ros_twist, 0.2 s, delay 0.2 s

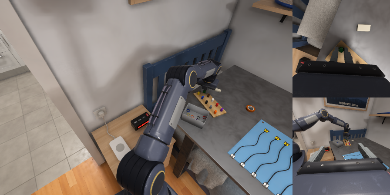R 417 -92 259, 24 97 -7, 96 -23 14, 110. L 672 501 29, 22 11 -97, 50 -87 1, 18. Camera 41 72 698, 31 61 -73, 88 -47 -2

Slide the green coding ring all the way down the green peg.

right_twist: {linear: {x: 0.000, y: 0.000, z: 0.000}, angular: {x: 0.00, y: 0.00, z: 0.00}}
right_gripper: {position: 0.110}
left_twist: {linear: {x: 0.000, y: 0.000, z: 0.028}, angular: {x: -0.01, y: 0.03, z: -0.03}}
left_gripper: {position: 0.012}
